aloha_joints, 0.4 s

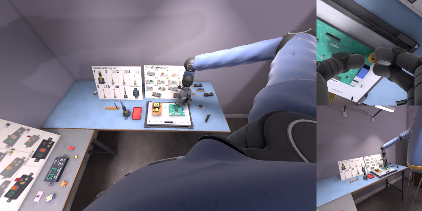R joints 91 66 -118 116 -69 -3 -135, 550 -431 829, -14 6 -99, 5 -100 -6, 13, tips 0 -19 159, 15 17 160, -15 17 160. Torso joints 772. Base. Head -22 54. Camera 124 -36 1577, 54 -22 -81, -37 -93 0
[1.596, 1.144, -2.053, 2.017, -1.198, -0.049, -2.360, 0.09, 0.000, -0.019, 0.159, 0.015, 0.017, 0.160, -0.015, 0.017, 0.160, 0.772, 0.000, 0.000, 0.000, -0.384, 0.944]

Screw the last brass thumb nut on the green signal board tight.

[1.610, 1.142, -2.087, 2.015, -1.175, -0.048, -2.896, 0.09, 0.000, -0.018, 0.159, 0.015, 0.016, 0.160, -0.015, 0.017, 0.160, 0.772, 0.000, 0.000, 0.000, -0.384, 0.944]
